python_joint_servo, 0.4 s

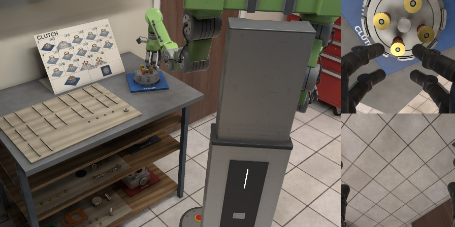R joints 20 -32 52 99 105 165 -5, 350 -297 85, 0 0 -100, 0 100 0, 126, tips 18 -74 147, 18 74 147, -18 74 147, -18 -74 147. L joints 25 16 37 60 119 149 -99, 533 408 114, -1 0 -100, 97 -23 -1, 31, tips 18 23 146, 18 -24 146, -18 -24 146, -18 24 146. Torso joints 747. Base. Camera -1206 246 976, 83 3 -55, 6 -100 3
right.servo_j([0.356, -0.565, 0.903, 1.725, 1.835, 2.873, -0.092])
right.gripper.move(0.126)
right.move_thumb(0.018, -0.074, 0.147)
right.move_index(0.018, 0.074, 0.147)
right.move_middle(-0.018, 0.074, 0.147)
right.move_ring(-0.018, -0.074, 0.147)
left.servo_j([0.436, 0.286, 0.644, 1.043, 2.070, 2.606, -1.734])
left.gripper.move(0.031)
left.move_thumb(0.018, 0.023, 0.146)
left.move_index(0.018, -0.024, 0.146)
left.move_middle(-0.018, -0.024, 0.146)
left.move_ring(-0.018, 0.024, 0.146)
torso.move(0.747)
base.move(0.000, 0.000, 0.000)

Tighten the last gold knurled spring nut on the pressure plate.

left.servo_j([0.427, 0.284, 0.608, 1.071, 2.087, 2.586, -1.656])
left.move_thumb(0.018, 0.024, 0.146)
left.move_index(0.018, -0.024, 0.147)
